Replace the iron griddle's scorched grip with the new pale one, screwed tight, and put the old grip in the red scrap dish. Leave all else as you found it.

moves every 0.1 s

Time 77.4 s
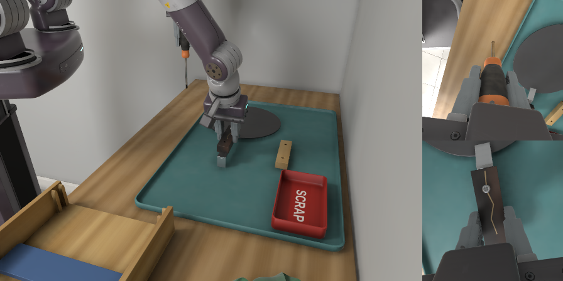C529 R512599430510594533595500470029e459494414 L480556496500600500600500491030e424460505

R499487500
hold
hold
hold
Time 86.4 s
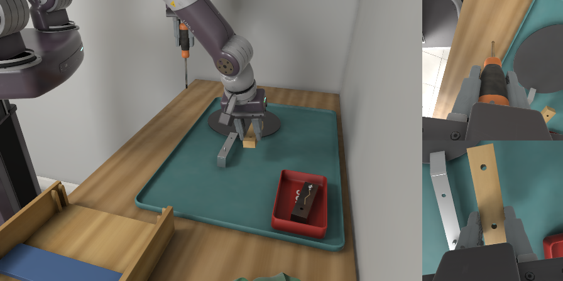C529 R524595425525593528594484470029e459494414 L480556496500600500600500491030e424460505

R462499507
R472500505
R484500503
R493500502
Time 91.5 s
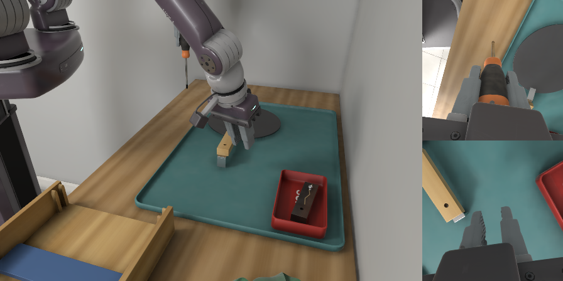C529 R521590404528593525573495432022e455489404 L480556496500600500600500491030e424460505

R531507452505534495500
R530509453506534493500
R526510459506529494500
R520507470505522495500
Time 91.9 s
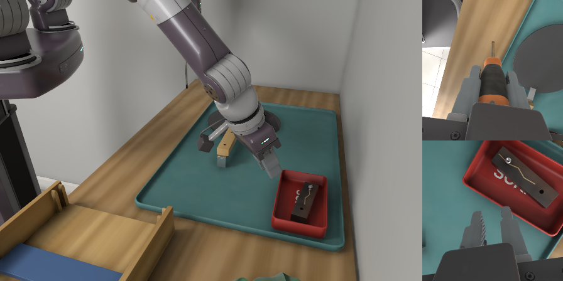C529 R533595384545588516536499407022e457498395 L480556496500600500600500491030e424460505

R512504482503514496500
R504500493
hold
hold
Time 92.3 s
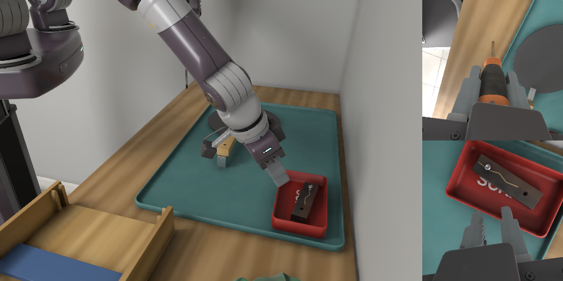C529 R535595381548587514528500404022e458501393 L480556496500600500600500491030e424460506

R499499501
R503500502
R512500504
R522501507500501499500
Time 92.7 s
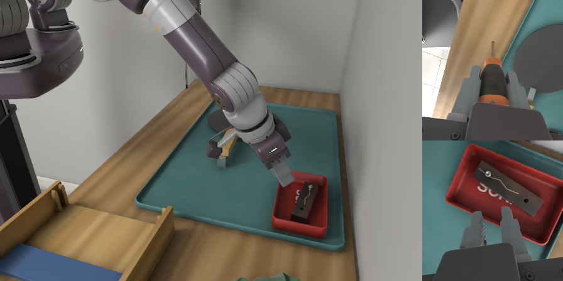C529 R540596382548586514528500404022e459503393 L480556496500600500600500491030e424460505

R530502511
R533505511
R528510510
R521513507
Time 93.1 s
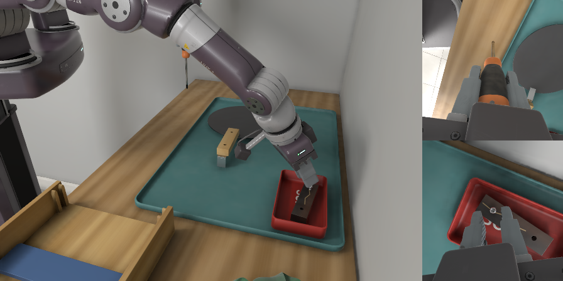C529 R553600386548586514527500404022e466515396 L480556496500600500600500491030e424460505

R514514505
R507511503
R502505502
hold
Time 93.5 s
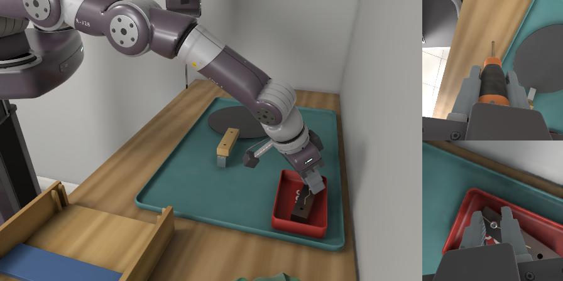C529 R556604386549586514527500404022e467525397 L480556496500600500600500491030e424460505

hold
hold
R498497501
R497496501500500500478
R497496501
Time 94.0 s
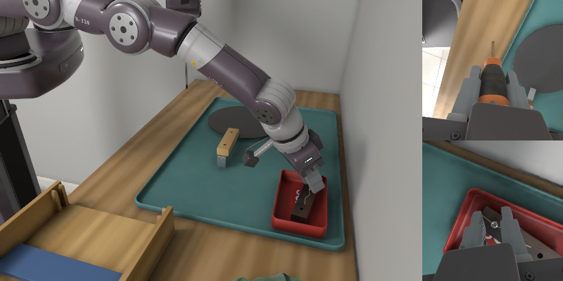C529 R556604386549586514527500404022e467524397 L480556496500600500600500491030e424460505

hold
hold
hold
hold
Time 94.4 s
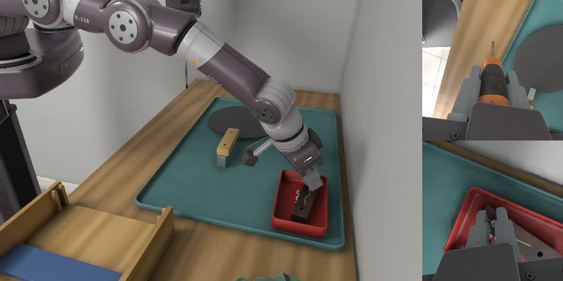C529 R556603386550586514527500404000e467523397 L480556496500600500600500491030e424460505

R498499501500500500500
hold
hold
hold
hold
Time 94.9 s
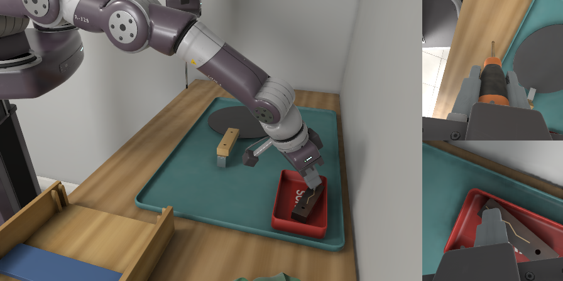C529 R556603386550586514527500404000e467523397 L480556496500600500600500491030e424460505

R496494500500500500520
R494491499
R493490499
R493491500
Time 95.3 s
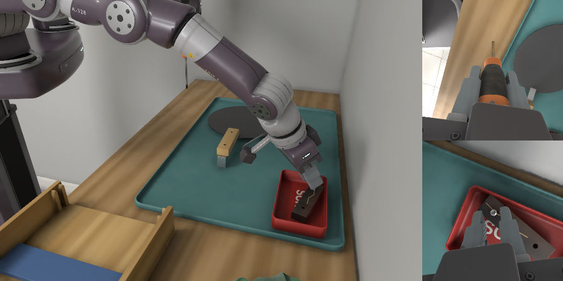C529 R554600386550586514527500404020e467519396 L480556496500600500600500491030e424460505

R495493500
hold
hold
hold
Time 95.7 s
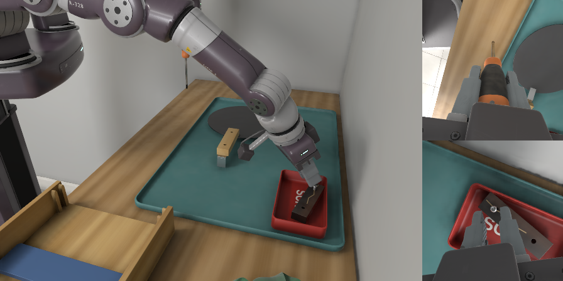C529 R554599386549586514527500404020e466517396 L480556496500600500600500491030e424460505

R500499501
R502500501500501499500
R503502502500502498500
R503503502
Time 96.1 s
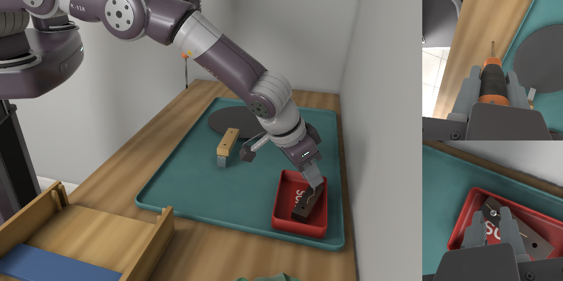C529 R555600386551585513525500403020e466518396 L480556496500600500600500491030e424460505

R503502501500501499500
R503501501500502498500
R503502501501502498500
R503502501
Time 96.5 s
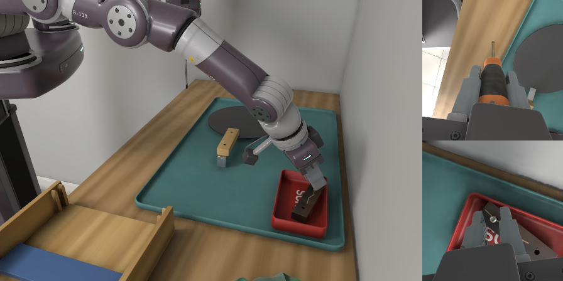C529 R557602386553584513523500403020e467522397 L480556496500600500600500491030e424460505

R502502501
R502503502
R502503502
R501502502
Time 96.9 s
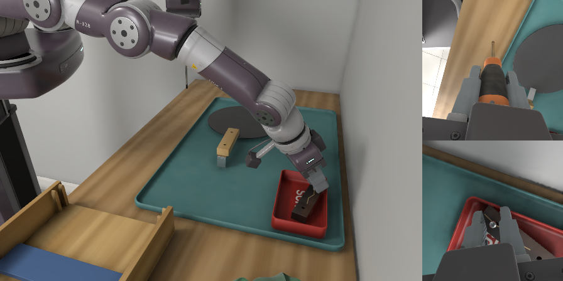C529 R559604386553584513523500403020e467526397 L480556496500600500600500491030e424460505

R500500501
hold
hold
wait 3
R498498502
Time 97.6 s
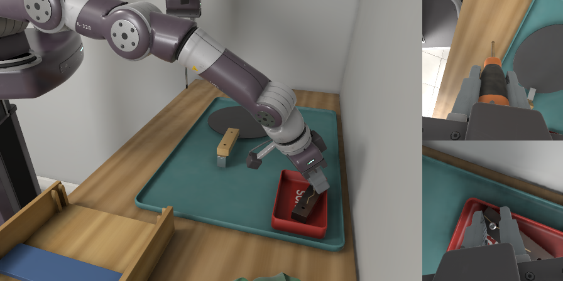C529 R559604386553584513523500403020e467527397 L480556496500600500600500491030e424460505

hold
hold
R498499501500500500480
hold
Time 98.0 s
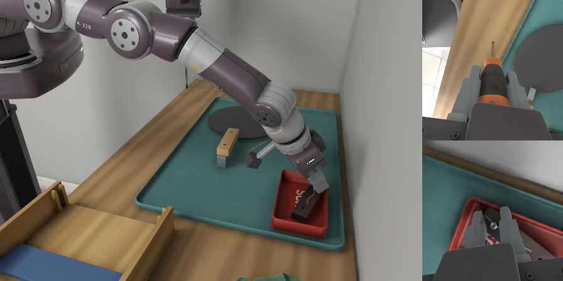C529 R559604387553584513523500403008e467527397 L480556496500600500600500491030e424460505

hold
R499498500
hold
hold
R498498501
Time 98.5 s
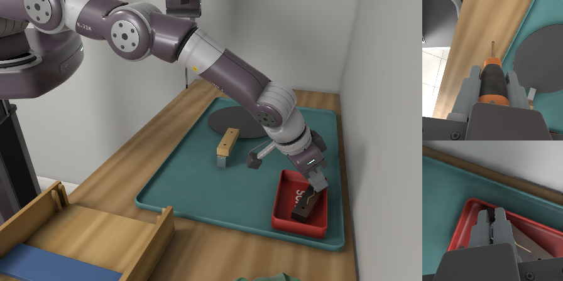C529 R559604386553584513523500403008e467527397 L480556496500600500600500491030e424460505

hold
hold
hold
R498490501
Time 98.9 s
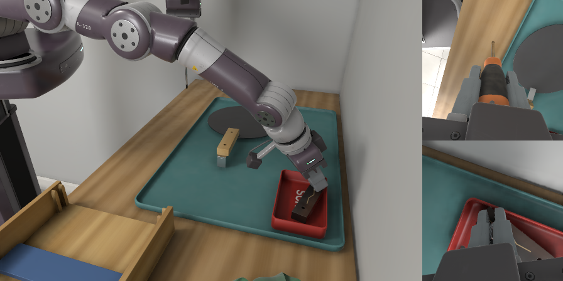C529 R559604386553584513523500403008e467527397 L480556496500600500600500491030e424460505

R498482501
R498476501
R497475502
R492482508500499500500
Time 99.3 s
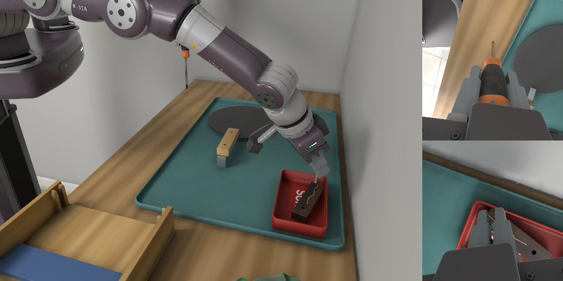C529 R558594387553584513523500403008e467518397 L480556496500600500600500491030e424460505

R486491516500497500500
R478493527500495501500
R470492536499493501500
R465491540500493501500
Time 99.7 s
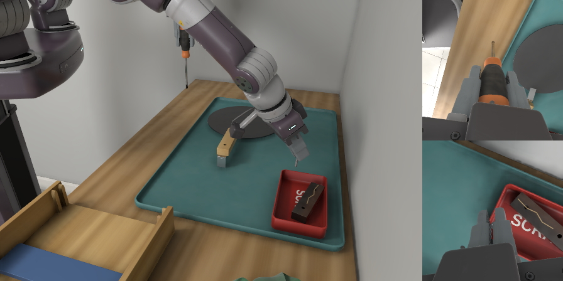C529 R548592400552584516531499405008e464504402 L480556496499600500600501491030e424460505

R464492542500492501500
R464494543500492501500
R464497543501492501500
R464499543501492500500
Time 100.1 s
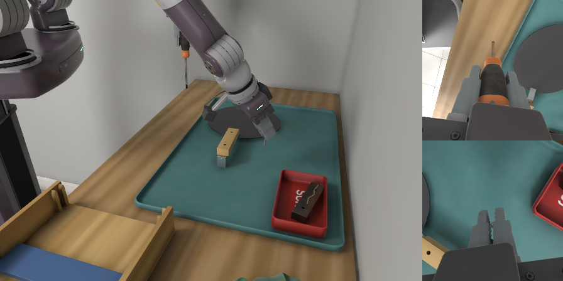C529 R533590418549584522541499409008e456494411 L480556496500600500600500491030e424460505

R464501543500492500500
R465501541500492500500
R468501539501492500500
R475501530501494500500
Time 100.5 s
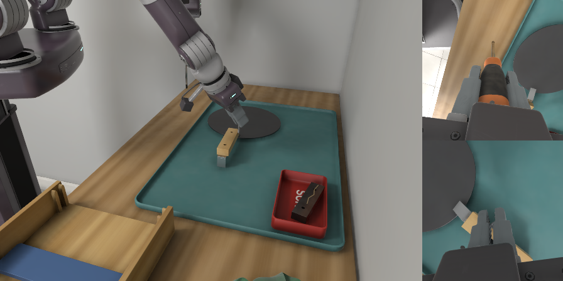C529 R520590436547584527551499414008e446491419 L480556496500600500600500491030e424460505

R483500521501496500500
R491499511
hold
hold
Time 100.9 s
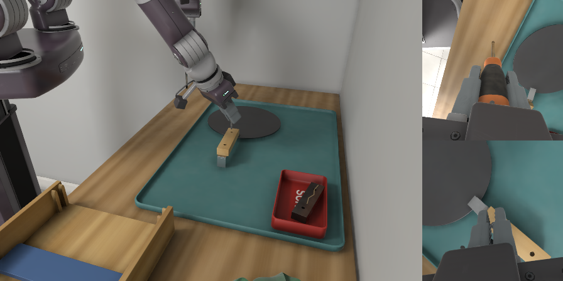C529 R517591440546584529553500415008e443490421 L480556496500600500600500491030e424460505

hold
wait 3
R500500500
hold
hold
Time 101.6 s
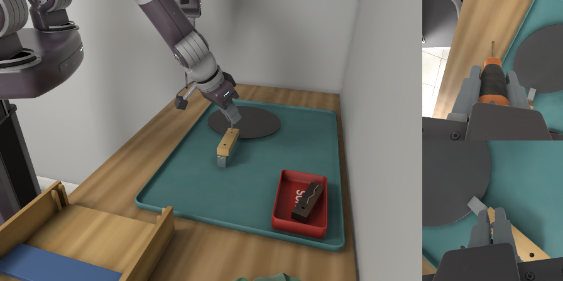C529 R517591440546584529553500415008e444491421 L480556496500600500600500491030e424460505

hold
R499498500502501500500
R499498501505501500500
R499499501506502499500
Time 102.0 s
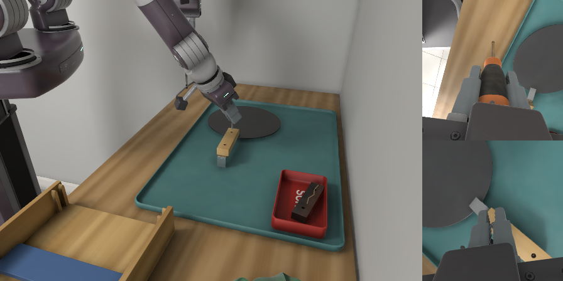C529 R517591440547582532552504415008e443491421 L480556496500600500600500491030e424460505

R499499500506502499500
hold
hold
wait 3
R498500501
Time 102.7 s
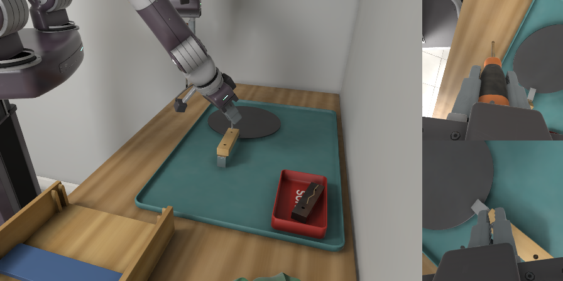C529 R517591440548581535551507414008e442493419 L480556496500600500600500491030e424460505

hold
hold
R499499500
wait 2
R499501500
R499503500
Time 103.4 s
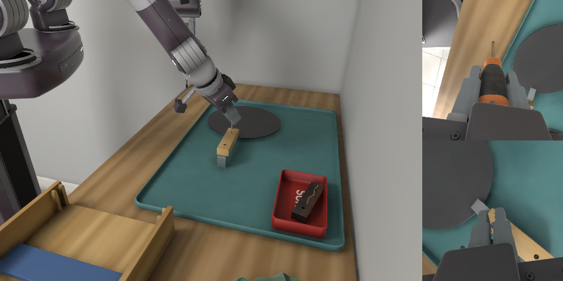C529 R517591440548581535551507414008e442494419 L480556496500600500600500491030e424460505

R499505500
R499505500
R499505500
R499504500
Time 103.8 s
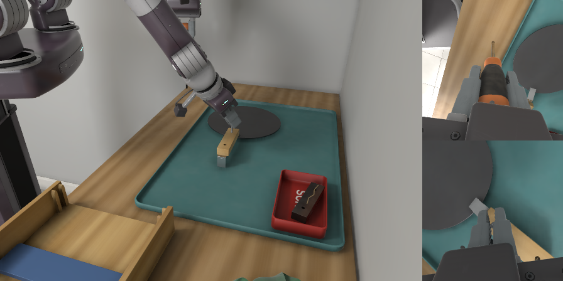C529 R517594440548581535551507414008e443496419 L480556496500600500600500491030e424460505

R499504500
R498505500
R498504500
R499502500
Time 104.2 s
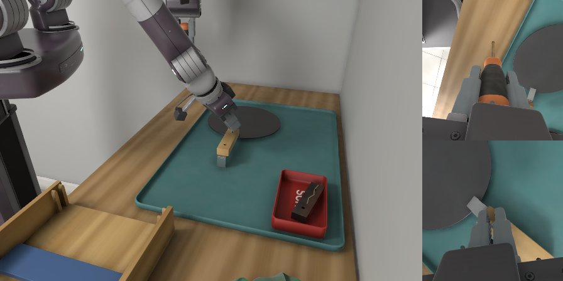C529 R517596440548581535551507414008e443498419 L480556496500600500600500491030e424460505

hold
hold
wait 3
R499498500
hold
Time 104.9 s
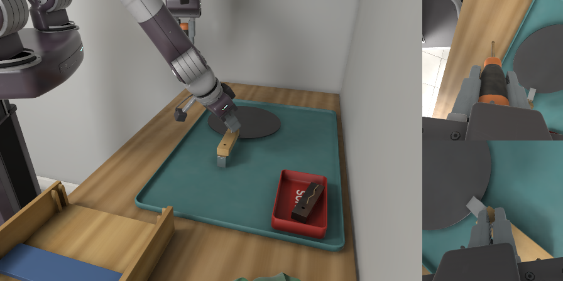C529 R517596440548581535551507414008e443498419 L480556496500600500600500491030e424460505

hold
hold
R499499500501500500512
hold
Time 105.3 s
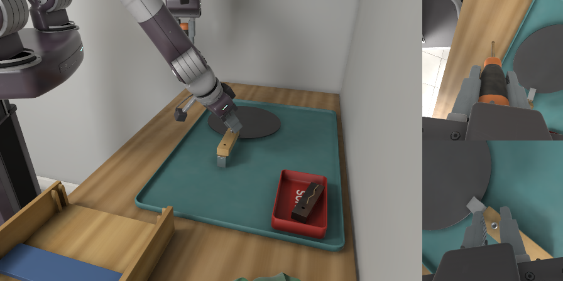C529 R517596439548580535551508414020e443498419 L480556496500600500600500491030e424460505

hold
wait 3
R499497501 L499497500
R499491501e503491501 L499491500e501493500
R499484500e503483501 L499484500e501485500
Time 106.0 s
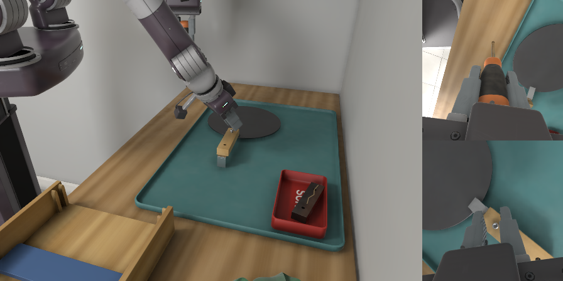C529 R517594440548580536551508414020e443496419 L480553496500600500600500491030e424458505

R499478500e501479500 L498478501e501480500
R499473500e500475501 L498473501e499478500
R499474500e500476501 L499474500e500478500
R498476500e500477501 L499476500e501478500
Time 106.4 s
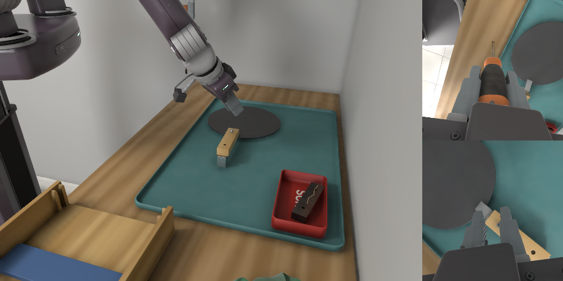C529 R517584440548580535551508414020e443486419 L480544496500600500600500491030e424449506

R499478500e501478501 L499477500e501479500
R499478501e501479501 L499478500e501480500
R499479501e500480501 L499479501e501480500
R499481500e501482501 L498481501e502480500
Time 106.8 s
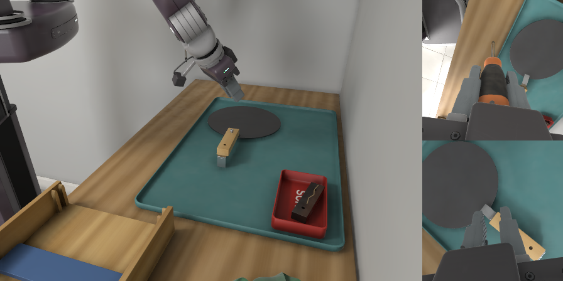C529 R517574440548580535551508414020e443476419 L480533496500600500600500491030e424439506

R499486500e502486500 L498487500e504483500
L499494500
hold
hold
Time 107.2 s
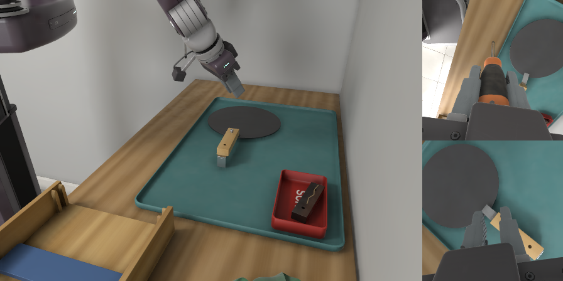C529 R517572440548580536551508414020e444473419 L480531496500600500600500491030e425435505

hold
hold
hold
R498499502 L498498501 B500500499
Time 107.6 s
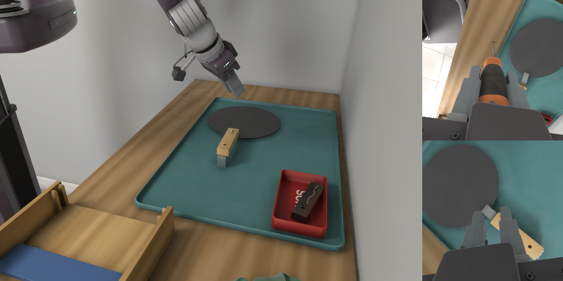C529 R517571440548580536551508414020e443473419 L480531496500600500600500491030e424435505

R499499504 L497499503500499500500 B500500497
R499498505500499500500 L496499505 B501500495
R498498507 L496499506500499500500 B501500493
R498499510500498500500 L496499507500498500500 B502499492
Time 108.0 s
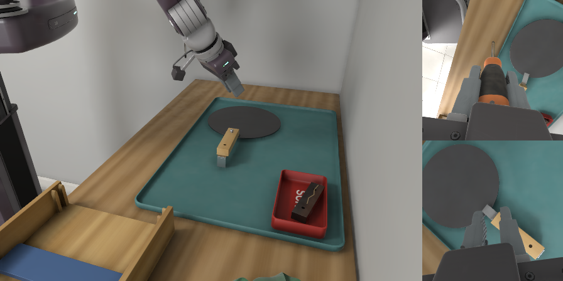C529 R517571440548581535551508414020e443473419 L480531496500600500600500491030e425434506

R499499511500497500500 L494498508500498500500 B502499490
R499499512500497500500 L494498509500498500500 B502499488
R498499515500498500500 L493499511500497500500 B502500486
R498498517500497500500 L492499512500497500500 B502499485
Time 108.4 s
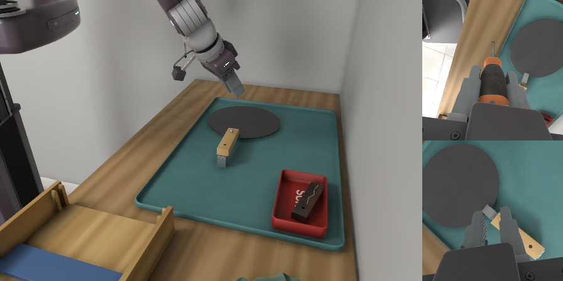C529 R517571440547581535551508414020e443473419 L480531496500600500600500491030e425433505

R498498518500496499500 L491498514500497500500 B503499483
R498499519500496499500 L491499515501496500500 B503499482
R498499520500496500500 L491499514501496500500 B503499481
R498499521500496500500 L490499515500496500500 B503499480
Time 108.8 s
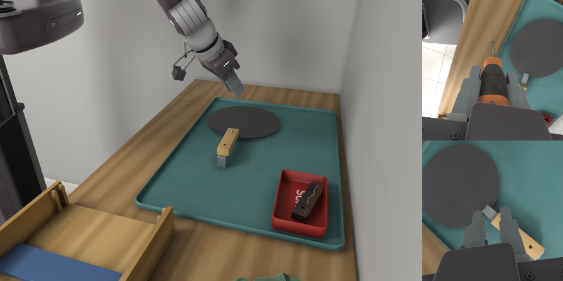C529 R517571440548581535551507414020e443473418 L480531496500600500600500491030e426431505

R497499522500496500500 L489499517500496500500 B504499479
R497499523500496500500 L489498518500495500500 B504499478
R498499524500495500500 L489498518500495500500 B504499477
R498499524500495500500 L489499518501495500500 B504499476
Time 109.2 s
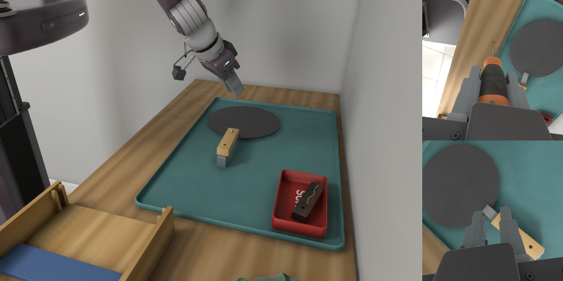C529 R517571440548581535551507414020e442474418 L480531496500600500600500491030e428429505

R497499524500495500500 L489499518501495500500 B504499476
R497499524501495500500 L489499517500496500500 B504499477
R498498524501495500500 L488499518500496500500 B504498477
R498498524500496500500 L488499518500495500500 B503498477
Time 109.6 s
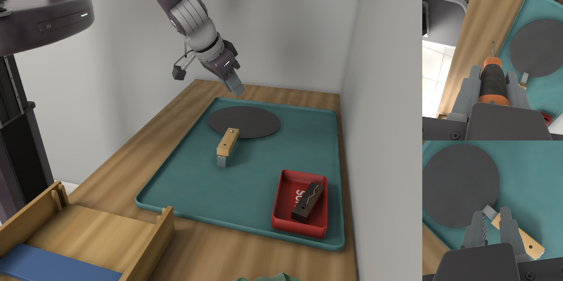C529 R517571440547581535551507414020e442474417 L480531496500600500600500491030e429428503

R498499524500496500500 L489498517501495501500 B503499477
R497499523500495499500 L489498517501496501500 B504499477
R498499523500495499500 L490499517500496500500 B504499478
R498499522501496500500 L490500516500496500500 B503499479
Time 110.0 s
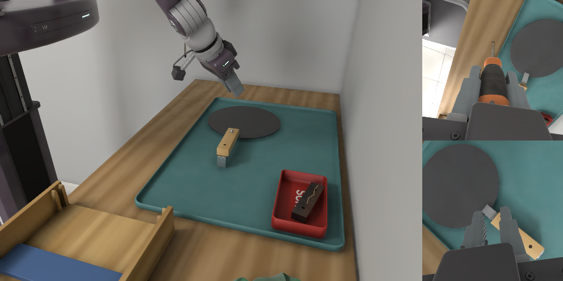C529 R517571440548581535551507414020e441475417 L480531496500600500600500491030e430426502

R498499520501496500500 L490499515500496500500 B503499480
R498498519500496500500 L490498515501496500500 B503499481
R498499518500496500500 L491498513501496500500 B503499482
R497500516500497500500 L492499512500497500500 B503499484
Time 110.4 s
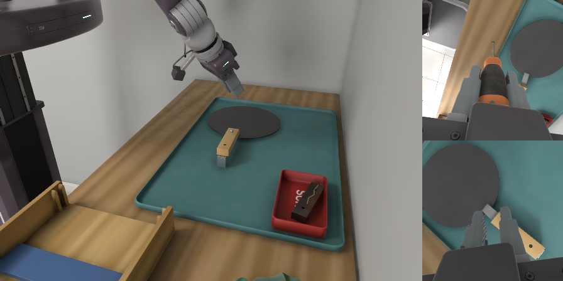C529 R517571440547581535551507414020e441475416 L480531496500600500600500491030e431425501

R498498515500497500500 L493499511500497500500 B503499485
R499498514500497500500 L493499510500497500500 B502500486
R499499512 L493499509500498500500 B502500488
R498499510500498499500 L494499507501498500500 B502499491
